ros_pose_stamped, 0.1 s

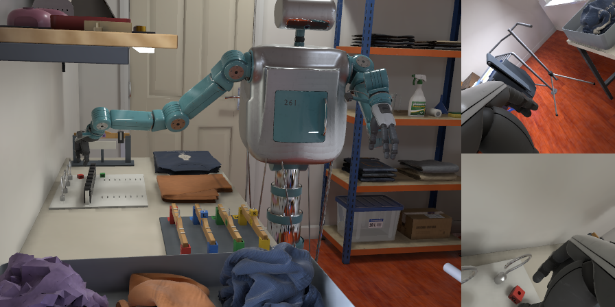R -71 -804 85, -10 -7 -99, -83 -55 12, 20, tips 16 22 124, 15 72 125, 6 43 74. L 545 118 265, 0 0 -100, -100 0 0, 96, tips 15 12 123, 21 -106 124, 4 -106 125. Base. Camera 1902 -547 548, -96 16 -21, 15 99 4
right_pose: {position: {x: -0.0715, y: -0.8043, z: 0.0852}, orientation: {x: 0.880, y: -0.471, z: -0.028, w: 0.052}}
right_gripper: {position: 0.0200}
right_thumb: {thumb_x: 0.0156, thumb_y: 0.0225, thumb_z: 0.1243}
right_index: {index_x: 0.0154, index_y: 0.0717, index_z: 0.1255}
right_middle: {middle_x: 0.0062, middle_y: 0.0433, middle_z: 0.0740}
left_pose: {position: {x: 0.5446, y: 0.1183, z: 0.2655}, orientation: {x: 0.707, y: -0.707, z: 0.000, w: 0.000}}
left_gripper: {position: 0.0960}
left_thumb: {thumb_x: 0.0151, thumb_y: 0.0120, thumb_z: 0.1231}
left_index: {index_x: 0.0212, index_y: -0.1056, index_z: 0.1242}
left_middle: {middle_x: 0.0041, middle_y: -0.1062, middle_z: 0.1253}
base: {forward: 0.0000, left: 0.0000, turn_left: 0.000}

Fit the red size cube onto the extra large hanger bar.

right_pose: {position: {x: -0.0974, y: -0.8146, z: 0.0652}, orientation: {x: 0.869, y: -0.490, z: -0.029, w: 0.056}}
right_thumb: {thumb_x: 0.0154, thumb_y: 0.0225, thumb_z: 0.1243}
right_index: {index_x: 0.0154, index_y: 0.0715, index_z: 0.1254}
right_middle: {middle_x: 0.0066, middle_y: 0.0435, middle_z: 0.0738}
left_pose: {position: {x: 0.5450, y: 0.1181, z: 0.2657}, orientation: {x: 0.707, y: -0.707, z: 0.000, w: 0.000}}
